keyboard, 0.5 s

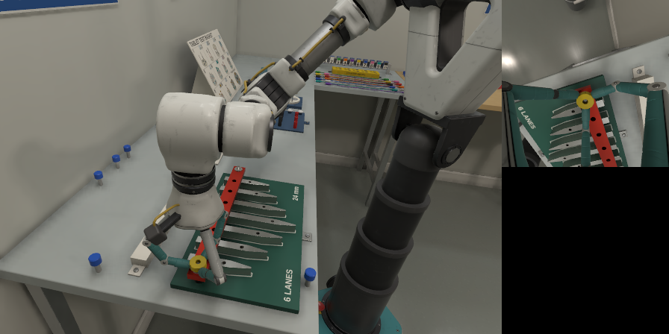R -65 446 333, 0 100 0, -52 0 85, 24, tips 0 -18 165, 16 8 166, -16 10 167. Base. Camera 473, 4 54 84, 100 -7 0

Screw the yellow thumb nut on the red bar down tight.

> w1 q42 z8 thumb 0 -6 2 index 7 3 2 middle -7 4 2
